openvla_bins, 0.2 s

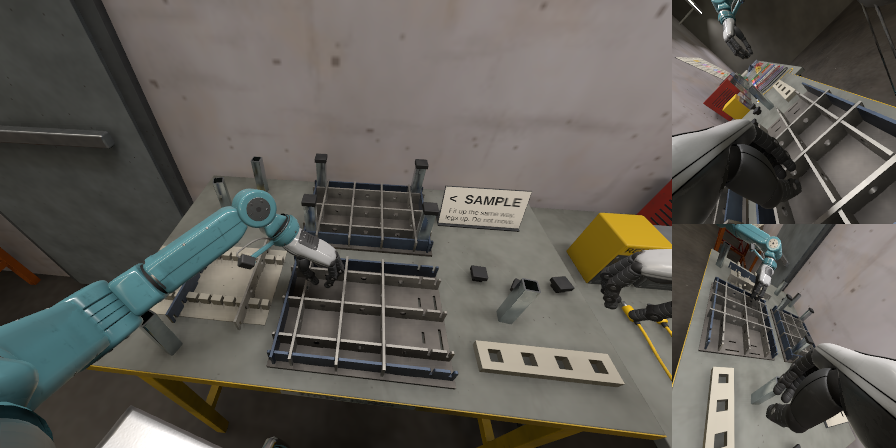R 434 124 421, 0 71 70, -66 -53 53, 13, tips 15 33 124, 21 61 125, 5 60 125. L -32 123 616, 7 72 69, -99 -2 12, 12, tips 16 -34 124, 22 -60 126, 4 -61 125. Base. Head 18 44. Camera 607, 0 -72 -70

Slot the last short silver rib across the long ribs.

128 128 128 128 128 128 34 128 128 128 128 128 128 128 128 128 93 119 136 128 129 130 31 128 128 128 128 128 128 128 128 128 128 128 128 128 128
